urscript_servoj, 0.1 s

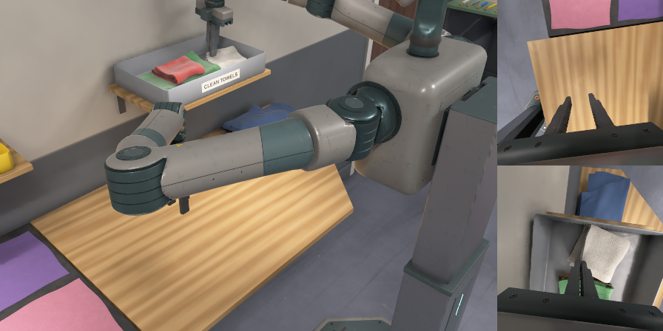R joints 101 7 -89 45 -89 92 -52, 815 -74 405, 14 0 -99, -99 0 -14, 3. L joints 95 73 -106 125 85 -80 -37, 459 397 213, 0 0 -100, 100 0 0, 43. Torso joints 812. Base. Camera -362 1008 1015, 56 -61 -56, -73 -68 0
servoj([1.7575, 0.1173, -1.5548, 0.7769, -1.5554, 1.6134, -0.9091]) # right
rq_move(248) # right
servoj([1.6654, 1.2709, -1.8468, 2.1885, 1.4809, -1.4009, -0.6520]) # left
rq_move(170) # left
set_torso([0.812])
set_base([0.000, 0.000, 0.0000])

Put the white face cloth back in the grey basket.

servoj([1.7530, 0.1196, -1.5584, 0.7720, -1.5639, 1.5994, -0.9169]) # right
rq_move(244) # right
set_base([0.000, 0.000, 0.0001])
